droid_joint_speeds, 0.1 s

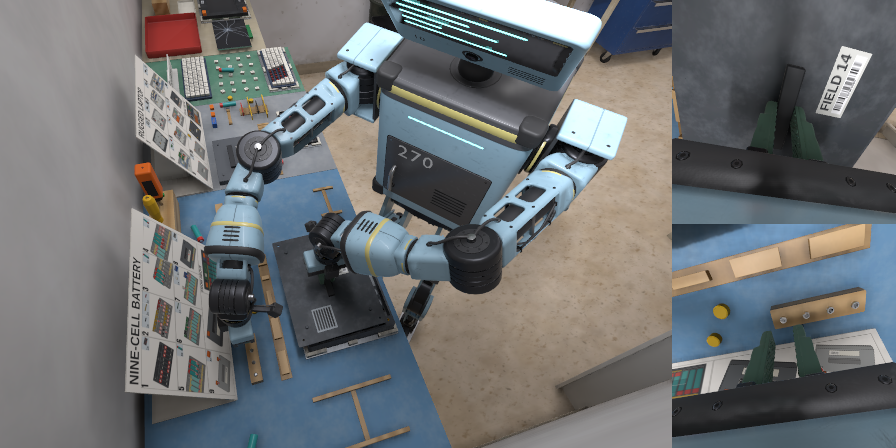R joints 91 18 -104 49 -87 71 -108, 599 -202 71, 0 -1 -100, 64 77 -1, 22. L joints 98 -10 -113 80 91 -67 -39, 369 -118 88, 0 0 -100, -77 63 0, 18. Torso joints 503. Base. Camera 781 131 988, -51 -29 -81, -55 84 5

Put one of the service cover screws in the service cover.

[-0.06, -0.05, 0.01, -0.12, 0.00, -0.03, -0.07, 0.80, 0.00, -0.01, 0.00, -0.01, 0.00, 0.00, -0.01, 1.00, 0.000, 0.000, 0.000, 0.00]
